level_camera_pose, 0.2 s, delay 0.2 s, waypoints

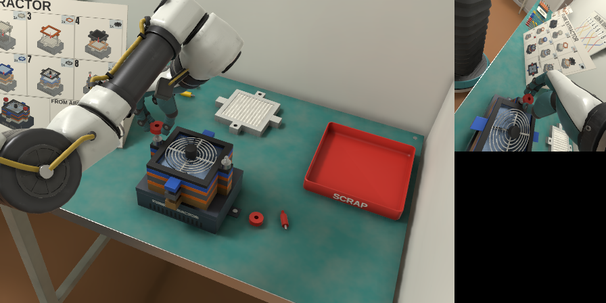R -97 573 670, 0 100 0, -86 -1 51, 18, tips 14 30 124, 25 61 126, 7 65 125, -10 42 56, -22 42 51. Base. Camera 733, 4 69 73, 100 -6 0
R476643417500600500414499551018t500500500i500500500m500500500r500500500l500500500 B500500500

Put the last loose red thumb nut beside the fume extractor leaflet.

R473639417500600500414499551004t503520493i497488496m499490497l501499501 B500501500
